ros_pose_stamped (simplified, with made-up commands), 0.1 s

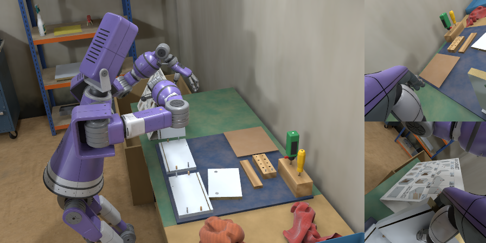R 349 277 1041, 29 -3 -96, -1 100 -3, 9, tips 16 33 124, 20 58 125, 4 57 124, -12 56 121. L 471 378 1104, 0 0 -100, -90 43 0, 96, tips 15 13 123, 21 -104 125, 4 -106 125, -13 -107 122. Base. Camera 130 -1523 1999, 14 86 -49, 98 -20 -6
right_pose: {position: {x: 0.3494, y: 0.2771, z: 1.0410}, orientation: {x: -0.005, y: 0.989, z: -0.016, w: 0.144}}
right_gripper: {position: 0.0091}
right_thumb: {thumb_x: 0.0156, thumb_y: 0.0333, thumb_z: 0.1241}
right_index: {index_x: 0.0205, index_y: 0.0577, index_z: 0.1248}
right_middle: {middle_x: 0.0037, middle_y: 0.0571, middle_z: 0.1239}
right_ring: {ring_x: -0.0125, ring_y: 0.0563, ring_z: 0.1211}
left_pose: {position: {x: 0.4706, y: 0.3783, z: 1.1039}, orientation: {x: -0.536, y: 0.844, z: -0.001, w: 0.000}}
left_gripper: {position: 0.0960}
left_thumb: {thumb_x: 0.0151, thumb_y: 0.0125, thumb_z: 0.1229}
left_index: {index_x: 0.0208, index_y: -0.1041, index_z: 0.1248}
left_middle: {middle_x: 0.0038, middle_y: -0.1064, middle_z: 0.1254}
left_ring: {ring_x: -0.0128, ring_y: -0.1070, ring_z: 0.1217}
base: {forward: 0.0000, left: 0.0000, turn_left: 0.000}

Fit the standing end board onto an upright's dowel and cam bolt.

right_pose: {position: {x: 0.3494, y: 0.2771, z: 1.0351}, orientation: {x: -0.005, y: 0.989, z: -0.016, w: 0.145}}
right_gripper: {position: 0.0000}
right_thumb: {thumb_x: 0.0221, thumb_y: 0.0813, thumb_z: 0.0940}
right_index: {index_x: 0.0193, index_y: 0.0298, index_z: 0.1097}
right_middle: {middle_x: 0.0048, middle_y: 0.0429, middle_z: 0.1162}
right_ring: {ring_x: -0.0118, ring_y: 0.0507, ring_z: 0.1186}
left_pose: {position: {x: 0.4702, y: 0.3783, z: 1.1041}, orientation: {x: -0.536, y: 0.844, z: -0.001, w: 0.000}}
left_gripper: {position: 0.0957}
left_thumb: {thumb_x: 0.0157, thumb_y: 0.0126, thumb_z: 0.1232}
left_index: {index_x: 0.0209, index_y: -0.1057, index_z: 0.1238}
left_middle: {middle_x: 0.0037, middle_y: -0.1061, middle_z: 0.1256}
left_ring: {ring_x: -0.0128, ring_y: -0.1071, ring_z: 0.1216}
base: {forward: 0.0000, left: -0.0001, turn_left: 0.000}
